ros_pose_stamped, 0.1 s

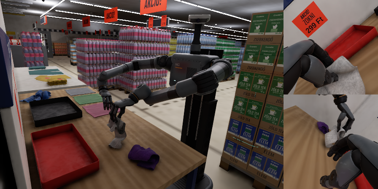R 514 -327 101, 9 33 -94, 26 90 34, 50, tips 17 13 123, 27 80 125, 6 80 125, -16 80 121. L 605 -80 138, 33 -5 -94, -93 14 -33, 9, tips 17 -33 124, 24 -58 126, 6 -57 125, -13 -50 121. Base. Camera 1026 654 537, -61 -74 -29, -78 63 4
right_pose: {position: {x: 0.5142, y: -0.3269, z: 0.1010}, orientation: {x: 0.139, y: 0.975, z: 0.172, w: 0.024}}
right_gripper: {position: 0.0502}
right_thumb: {thumb_x: 0.0166, thumb_y: 0.0134, thumb_z: 0.1233}
right_index: {index_x: 0.0266, index_y: 0.0799, index_z: 0.1246}
right_middle: {middle_x: 0.0056, middle_y: 0.0802, middle_z: 0.1246}
right_ring: {ring_x: -0.0155, ring_y: 0.0800, ring_z: 0.1209}
left_pose: {position: {x: 0.6049, y: -0.0799, z: 0.1382}, orientation: {x: -0.645, y: 0.746, z: -0.127, w: 0.110}}
left_gripper: {position: 0.0086}
left_thumb: {thumb_x: 0.0167, thumb_y: -0.0325, thumb_z: 0.1245}
left_index: {index_x: 0.0245, index_y: -0.0582, index_z: 0.1255}
left_middle: {middle_x: 0.0056, middle_y: -0.0570, middle_z: 0.1248}
left_ring: {ring_x: -0.0128, ring_y: -0.0500, ring_z: 0.1215}
base: {forward: 0.0000, left: 0.0000, turn_left: 0.000}

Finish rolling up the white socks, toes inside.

right_pose: {position: {x: 0.5143, y: -0.3269, z: 0.1016}, orientation: {x: 0.139, y: 0.975, z: 0.172, w: 0.024}}
right_gripper: {position: 0.0505}
right_thumb: {thumb_x: 0.0166, thumb_y: 0.0131, thumb_z: 0.1233}
right_index: {index_x: 0.0262, index_y: 0.0801, index_z: 0.1246}
right_ring: {ring_x: -0.0152, ring_y: 0.0802, ring_z: 0.1209}
left_pose: {position: {x: 0.5848, y: -0.0849, z: 0.1191}, orientation: {x: -0.642, y: 0.748, z: -0.131, w: 0.110}}
left_gripper: {position: 0.0000}
left_thumb: {thumb_x: 0.0165, thumb_y: -0.0373, thumb_z: 0.1234}
left_index: {index_x: 0.0244, index_y: -0.0547, index_z: 0.1242}
left_middle: {middle_x: 0.0056, middle_y: -0.0546, middle_z: 0.1242}
left_ring: {ring_x: -0.0129, ring_y: -0.0498, ring_z: 0.1214}
